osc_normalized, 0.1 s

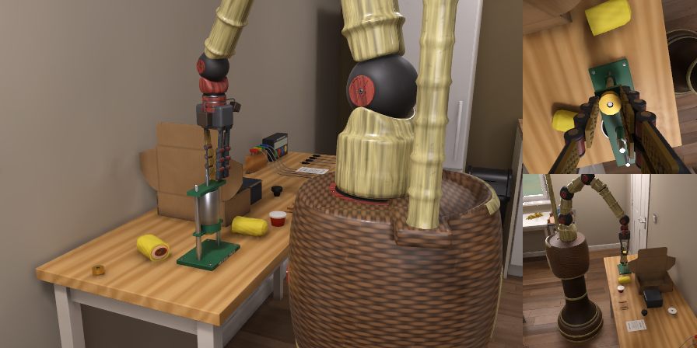R 447 -328 1092, 0 0 -100, -90 44 0, 27. Base. Camera 82 918 1432, 18 -95 -26, -98 -19 -1

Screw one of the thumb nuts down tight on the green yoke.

[0.000, 0.000, 0.000, -0.001, -0.001, -0.310, 0.67, 0.000, 0.000, 0.000]
